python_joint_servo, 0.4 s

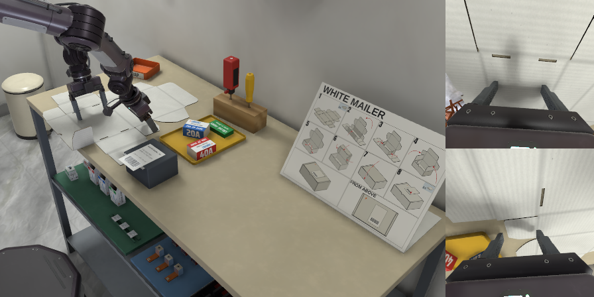R joints 69 26 -119 70 -29 -21 133, 572 -158 28, 41 4 -91, 0 100 5, 70. L joints 71 18 -124 71 -32 5 56, 463 44 17, 0 -31 -95, 100 -1 0, 92. Torso joints 936. Base. Camera -86 -1375 886, 52 63 -58, 78 -63 1
right.servo_j([1.206, 0.461, -2.071, 1.219, -0.500, -0.363, 2.313])
right.gripper.move(0.070)
left.servo_j([1.242, 0.317, -2.161, 1.245, -0.560, 0.081, 0.980])
left.gripper.move(0.092)
torso.move(0.936)
base.move(0.000, 0.000, 0.000)

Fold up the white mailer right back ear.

right.servo_j([1.173, 0.426, -2.066, 1.158, -0.482, -0.351, 2.300])
left.servo_j([1.217, 0.299, -2.169, 1.205, -0.546, 0.087, 0.971])
torso.move(0.935)
